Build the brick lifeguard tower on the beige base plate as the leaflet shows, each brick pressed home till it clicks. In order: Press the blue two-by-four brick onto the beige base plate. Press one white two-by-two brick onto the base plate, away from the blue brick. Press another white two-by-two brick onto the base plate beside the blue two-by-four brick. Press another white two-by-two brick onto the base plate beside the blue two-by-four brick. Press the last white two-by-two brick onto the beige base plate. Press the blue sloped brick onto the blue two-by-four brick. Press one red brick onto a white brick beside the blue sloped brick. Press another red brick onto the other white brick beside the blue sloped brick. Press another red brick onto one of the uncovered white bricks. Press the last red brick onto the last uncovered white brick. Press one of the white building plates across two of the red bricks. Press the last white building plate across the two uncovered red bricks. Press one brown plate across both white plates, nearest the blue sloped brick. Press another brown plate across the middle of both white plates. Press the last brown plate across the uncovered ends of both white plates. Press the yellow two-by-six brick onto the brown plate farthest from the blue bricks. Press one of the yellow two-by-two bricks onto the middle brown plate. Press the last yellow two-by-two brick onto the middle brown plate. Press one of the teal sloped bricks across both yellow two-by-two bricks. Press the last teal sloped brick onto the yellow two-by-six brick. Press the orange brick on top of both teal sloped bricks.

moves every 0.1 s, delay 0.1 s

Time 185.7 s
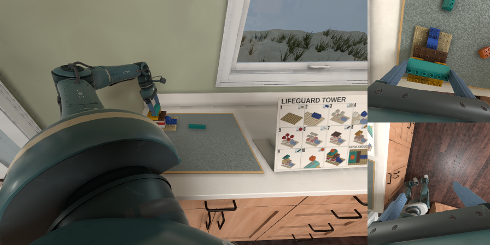C538 R610509217500600499554499416110e576479156 L464597409522598499496500400095e426534339 E557537

L498502500
L497501500
L499501499
L502500498
L502500500
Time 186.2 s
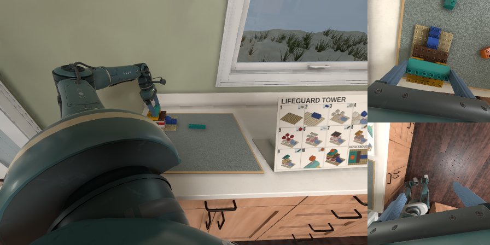C538 R610509217500600499554499416110e576479156 L463598409522598500496500400095e425533339 E557537

L501501502
L500505502
L499509500
L499513499
L499517499499500501500
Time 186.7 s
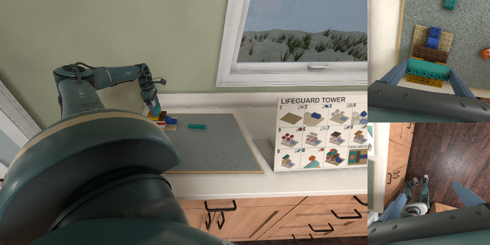C538 R610509217500600500554500416110e576479156 L463599410523597500496501400095e425534340 E557537

L499517499498500502500
hold
hold
L500506499499500501500
L500500500
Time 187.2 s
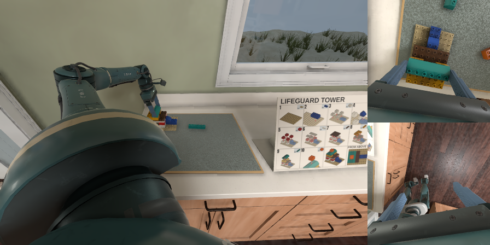C537 R610509217500600500554500416110e575480157 L463599410523597500496501400095e425534340 E557537

L500499500
L500499499500500500510
L500499499500500500500
hold
hold
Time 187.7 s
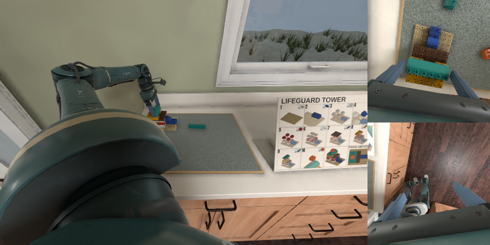C538 R610509217500600499554499416110e576479156 L463599409523597500496501400105e425533339 E557537

hold
hold
L501493500
L502487500500501500500
L508484499500506501500
